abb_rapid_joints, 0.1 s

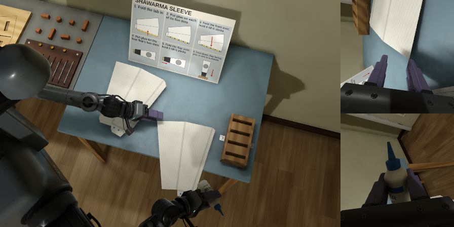R joints -7 73 -53 128 54 -55 -59, 410 -407 917, 78 -33 -54, -60 -15 -78, 39. L joints 10 26 -53 102 -3 -35 114, 472 -15 825, 64 -51 -58, -40 43 -81, 40. Torso joints 457. Base. Camera 219 -402 2091, 22 27 -94, 76 -65 0
T_ROB_R: MoveAbsJ [-6.5,73.3,-52.8,128.4,54.4,-55.3,-59.4], vmax, fine, tool0;
T_ROB_R: g_MoveTo 39.1;
T_ROB_L: MoveAbsJ [10.2,26.0,-53.0,102.3,-2.8,-35.1,114.5], vmax, fine, tool0;
T_ROB_L: g_MoveTo 40.0;
Set_torso [456.9];
Set_base [0.0,0.0,0.0];

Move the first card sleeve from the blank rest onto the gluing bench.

T_ROB_R: MoveAbsJ [-6.6,73.4,-52.8,128.4,54.3,-55.3,-59.2], vmax, fine, tool0;
T_ROB_R: g_MoveTo 1.0;
T_ROB_L: MoveAbsJ [8.5,27.8,-52.5,106.8,-3.1,-37.6,114.8], vmax, fine, tool0;
Set_base [0.0,-0.1,0.0];
